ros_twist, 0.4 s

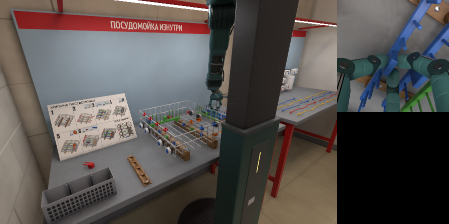R 406 -353 55, 0 0 -100, -1 100 0, 11, tips 0 -16 151, 11 7 150, -11 7 150. Base. Camera -478 595 505, 81 -47 -34, -51 -86 -4

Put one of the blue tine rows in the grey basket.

twist: {linear: {x: 0.000, y: 0.000, z: 0.019}, angular: {x: 0.00, y: 0.00, z: 0.00}}
gripper: {position: 0.002}
thumb: {thumb_x: 0.000, thumb_y: 0.021, thumb_z: -0.012}
index: {index_x: -0.022, index_y: -0.012, index_z: -0.018}
middle: {middle_x: 0.021, middle_y: -0.013, middle_z: -0.017}
cmd_vel: {linear: {x: 0.000, y: 0.000}, angular: {z: 0.000}}
